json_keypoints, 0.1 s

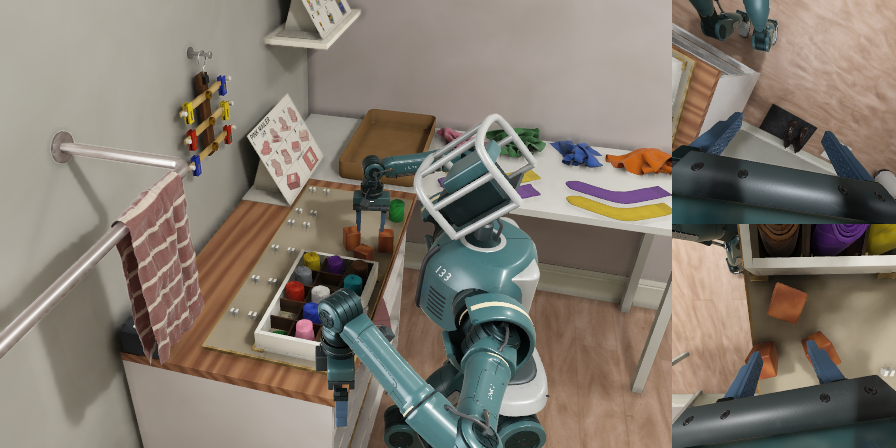R 236 -508 121, 0 1 -100, 100 -8 0, 61. L 351 328 290, -1 -1 -100, 0 100 -1, 110. Base. Camera 379 1163 1210, -2 -84 -54, -100 2 0
{"right": {"points": [235.7, -509.0, 241.5, 195.0, -504.8, 121.5, 276.2, -511.4, 121.4]}, "left": {"points": [352.3, 328.7, 410.3, 351.1, 392.9, 289.8, 351.1, 262.9, 290.7]}, "base": [0.0, 0.0, 0.000]}

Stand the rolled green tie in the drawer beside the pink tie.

{"right": {"points": [210.9, -560.5, 238.7, 170.1, -556.8, 118.8, 251.4, -562.5, 118.7]}, "left": {"points": [352.4, 328.5, 410.4, 351.2, 392.7, 290.0, 351.3, 262.8, 290.8]}, "base": [0.0, -0.2, 0.000]}
